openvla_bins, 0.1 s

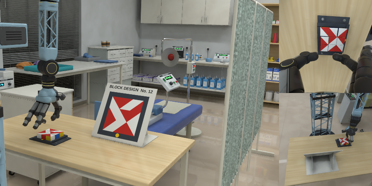R -465 144 1604, -5 98 20, -46 16 -87, 41, tips 0 -33 158, 30 118 162, 0 31 160, -30 124 158. Camera 559, 3 -98 -20

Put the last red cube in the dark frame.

125 113 123 128 128 128 97 128 127 130 128 128 127 128 129 131 128 128 128
